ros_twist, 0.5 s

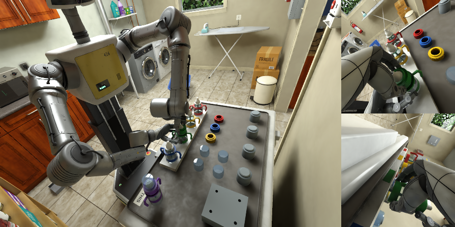R 497 50 51, 91 28 -29, -29 96 -1, 50, tips 13 18 134, 25 84 135, 7 84 135, -11 84 131. L 504 50 121, 0 -1 -100, 21 -98 1, 45, tips 14 -22 134, 26 -83 135, 6 -83 135, -12 -77 132. Base. Camera 860 -409 658, -53 60 -60, 81 56 -16

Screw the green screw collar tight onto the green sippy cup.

right_twist: {linear: {x: 0.000, y: 0.000, z: 0.000}, angular: {x: 0.00, y: 0.00, z: 0.00}}
right_gripper: {position: 0.035}
right_thumb: {thumb_x: 0.000, thumb_y: 0.000, thumb_z: 0.000}
right_index: {index_x: 0.000, index_y: 0.000, index_z: 0.000}
right_middle: {middle_x: 0.000, middle_y: 0.000, middle_z: 0.000}
right_ring: {ring_x: 0.000, ring_y: 0.000, ring_z: 0.000}
left_twist: {linear: {x: -0.002, y: 0.003, z: -0.001}, angular: {x: 0.00, y: -0.01, z: -2.11}}
left_gripper: {position: 0.030}
left_thumb: {thumb_x: 0.000, thumb_y: 0.000, thumb_z: 0.000}
left_index: {index_x: 0.000, index_y: 0.000, index_z: 0.000}
left_middle: {middle_x: 0.000, middle_y: 0.000, middle_z: 0.000}
left_ring: {ring_x: 0.000, ring_y: 0.000, ring_z: 0.000}
cmd_vel: {linear: {x: 0.000, y: 0.000}, angular: {z: 0.000}}
